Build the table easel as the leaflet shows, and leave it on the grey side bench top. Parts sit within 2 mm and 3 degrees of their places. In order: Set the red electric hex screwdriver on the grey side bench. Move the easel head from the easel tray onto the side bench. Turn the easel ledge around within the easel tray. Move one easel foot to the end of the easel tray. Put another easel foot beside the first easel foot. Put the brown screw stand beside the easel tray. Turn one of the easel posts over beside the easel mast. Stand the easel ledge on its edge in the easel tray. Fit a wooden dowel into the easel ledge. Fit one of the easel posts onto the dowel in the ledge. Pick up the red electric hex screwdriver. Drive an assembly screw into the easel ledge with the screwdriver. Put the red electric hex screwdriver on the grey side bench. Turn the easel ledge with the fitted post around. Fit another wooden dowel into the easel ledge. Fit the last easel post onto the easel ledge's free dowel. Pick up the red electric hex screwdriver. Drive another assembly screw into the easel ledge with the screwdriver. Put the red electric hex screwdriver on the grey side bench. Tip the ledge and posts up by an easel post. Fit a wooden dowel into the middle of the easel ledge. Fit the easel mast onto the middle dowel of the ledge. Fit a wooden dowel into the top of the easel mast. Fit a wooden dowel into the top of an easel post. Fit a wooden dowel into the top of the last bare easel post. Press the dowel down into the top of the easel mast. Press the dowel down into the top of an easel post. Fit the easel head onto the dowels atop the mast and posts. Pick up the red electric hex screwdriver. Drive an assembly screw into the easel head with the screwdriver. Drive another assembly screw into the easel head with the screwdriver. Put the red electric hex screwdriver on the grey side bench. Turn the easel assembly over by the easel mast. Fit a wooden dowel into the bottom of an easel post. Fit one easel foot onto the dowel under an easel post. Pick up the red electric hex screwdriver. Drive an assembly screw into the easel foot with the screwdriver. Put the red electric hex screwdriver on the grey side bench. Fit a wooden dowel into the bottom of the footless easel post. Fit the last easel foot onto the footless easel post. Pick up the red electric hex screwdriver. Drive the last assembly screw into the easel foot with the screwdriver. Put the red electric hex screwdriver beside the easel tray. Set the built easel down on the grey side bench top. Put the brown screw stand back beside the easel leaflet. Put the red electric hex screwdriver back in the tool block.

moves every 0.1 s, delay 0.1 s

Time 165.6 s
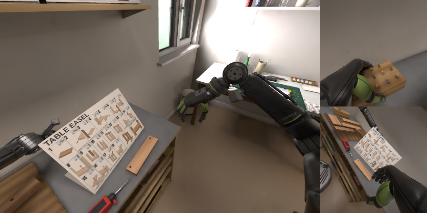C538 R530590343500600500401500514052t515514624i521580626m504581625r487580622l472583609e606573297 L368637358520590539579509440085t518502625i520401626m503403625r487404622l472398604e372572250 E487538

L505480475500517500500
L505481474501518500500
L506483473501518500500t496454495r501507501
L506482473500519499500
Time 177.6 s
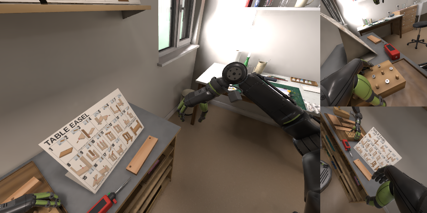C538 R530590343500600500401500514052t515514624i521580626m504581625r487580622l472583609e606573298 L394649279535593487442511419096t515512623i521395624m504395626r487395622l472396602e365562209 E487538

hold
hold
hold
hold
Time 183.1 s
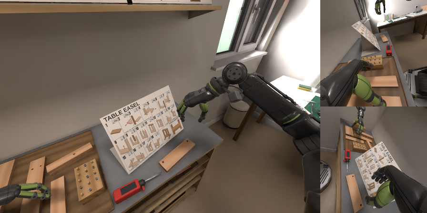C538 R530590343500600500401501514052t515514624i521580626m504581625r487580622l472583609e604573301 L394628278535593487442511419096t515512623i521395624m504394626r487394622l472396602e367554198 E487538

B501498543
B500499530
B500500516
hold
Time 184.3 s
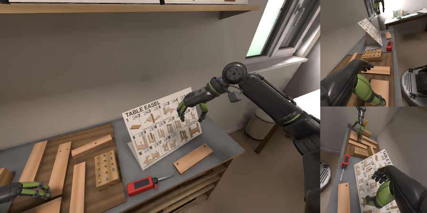C538 R530590343500600500401500514052t515514624i521580626m504581625r487580622l472583609e605573298 L393630282532594488438511422083t516501624i521403626m504402625r487401622l472401605e366557205 E487538

L493509532508511509500t499496500i500504500r500504500l500505502
L493509534509512509500i500503500m500505500r500505500l500505502
L492509534509512509500t500488500i500504500m500501500
L492509534509512509500t500499500i500502500m500502500r500503500
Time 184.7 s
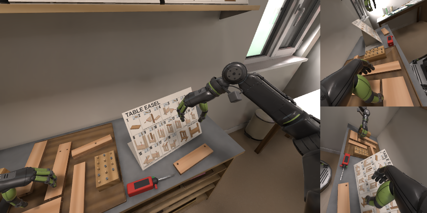C538 R530590343500600500401501514052t515514624i521580626m504581625r487580622l472583609e606573298 L389634297518598495424511436070t515495624i521411625m504409625r487409622l472407608e365564217 E487538

L492510535509512509500
L492510535509512509500
L492509534509512509500
L492508531509511509500e506510530
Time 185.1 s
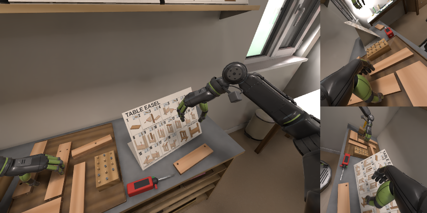C538 R530590343500600500401500514052t515514624i521580626m504581625r487580622l472583609e606573298 L385639313505600507412508453071t515496624i521411626m504410625r487410622l472408608e367571231 E487538

L493508527508510508500e506506527
L495506521506508506500e506506522
L497504515504506505500
L498502509503503503500
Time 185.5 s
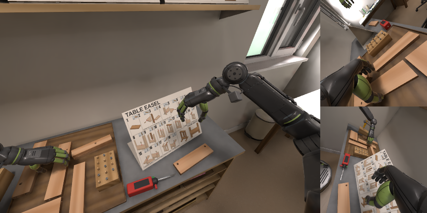C538 R530590343500600500401500514052t515514624i521580626m504581625r487580622l472583609e606573298 L382642324497599515407503465071t515496624i521411626m504410625r487410622l472408608e369574240 E487538

L499500505502502502500
L500500502
hold
hold
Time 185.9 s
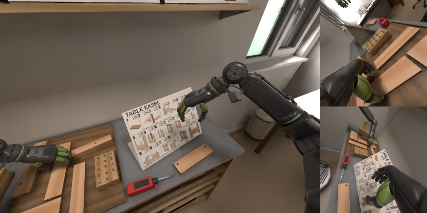C538 R530590343500600500401500514052t515514624i521580626m504581625r487580622l472583609e606573298 L381643326496598517406502466071t515496624i521411626m504410625r487410622l472408608e370575242 E487538

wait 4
L500498498
hold
L500499499
L500499499
hold
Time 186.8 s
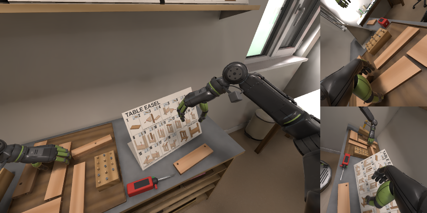C538 R530590343500600500401500514052t515514624i521580626m504581625r487580622l472583609e606573298 L381642325496598517406502466071t515496624i521411626m504410625r487410622l472408608e370574242 E487538

L500500499
L499506498500499500500
L497513497
L497517497
L498518497
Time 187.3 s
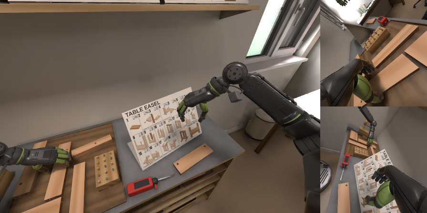C538 R530590343500600500401500514052t515514624i521580626m504581625r487580622l472583609e606573298 L380648325496598517406502465071t515496624i521411626m504410625r487410622l472408608e370577242 E487538

L499515498
L500511499
L501507500
L501504499
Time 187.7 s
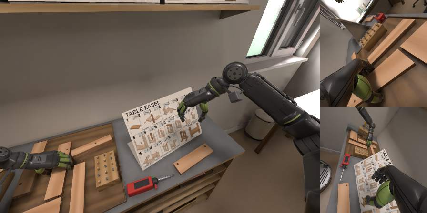C538 R530590343500600500401500514052t515514624i521580626m504581625r487580622l472583609e606573298 L379653324496598517406502466071t515496624i521411626m504410625r487410622l472408608e372580243 E487538

hold
L500501499
L500501499t501495500i500504500m500505500r500505500l500508501
Ll500509501
Li500504500m500505500r500505500l500508501
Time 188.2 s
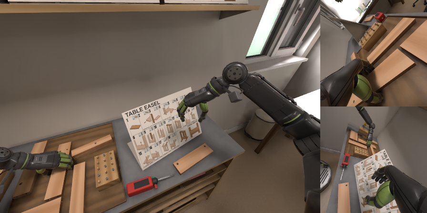C538 R530590343500600500401500514052t515514624i521580626m504581625r487580622l472583609e605573298 L379654325496598517406502466069t514496624i521412625m504413625r487413622l472413609e371580244 E487538

Lt500494500i500505500m500505500r500505500l500506500
Lm500505500r500505500l500506500
Lt501494500i500505500m500501500r500501500l500505500
Lt501494500i500505500m500499500r500499500l500506500
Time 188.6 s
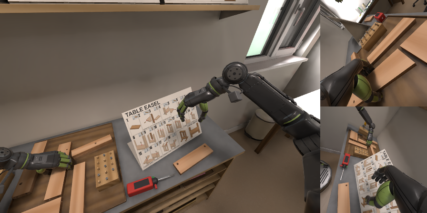C538 R530590343500600500401500514052t515514624i521580626m504581625r487580622l472583609e605573298 L379653325496598517406502466061t514492624i521415625m504418626r487418622l472422609e371580244 E487538

Lt501494500i500505500l500506500
Lt501499500i500505500l500505500
Li500505500l500505500
Lt501497500i500501500m500501500l500493500
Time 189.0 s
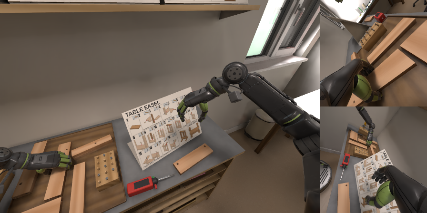C538 R530590343500600500401500514052t515514624i521580626m504581625r487580622l472583609e606573298 L379653325496598517406502466059t514491624i521418625m504417625r487417622l472429609e372580244 E487538

Lt502478498i500509499m500506499r500502500l500491500
Lt504459491i500519497m500511498r500505499
Lt505449483i499527495m500514497r500507499
Lm500515497r500507499
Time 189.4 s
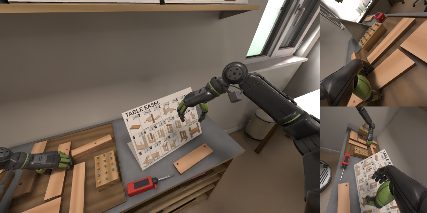C538 R530590343500600500401500514052t515514624i521580626m504581625r487580622l472583609e606573298 L379653325496598517406502466054t514487624i521418625m504418625r487418622l472421609e372580244 E487538

Lt506450481i499530493m501517496l500502500
Lr501508499
hold
hold
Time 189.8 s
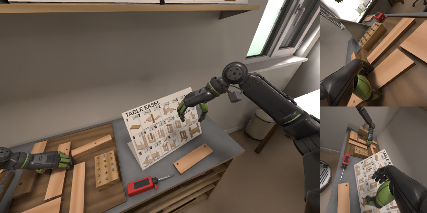C538 R530590343500600500401500514052t515514624i521580626m504581625r487580622l472583609e606573298 L379653325496598517406502466053t515486624i520418625m504418625r487418622l473422609e372580244 E487538

hold
hold
hold
hold
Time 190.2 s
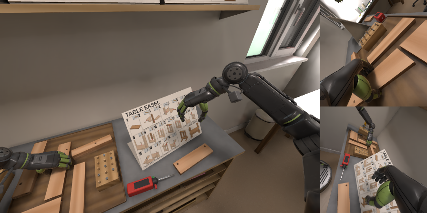C538 R530590343500600500401500514052t515514624i521580626m504581625r487580622l472583609e606573298 L379653325496598517406502466053t515486624i520418625m504418625r487418622l473423609e372580244 E487538

hold
hold
R494497493499496502500t500489500i500511500m500510500r500511500l501507500 L501491499
R487495485498492505500t500481500i500519500m500519500r500519500l500515497 L502480499
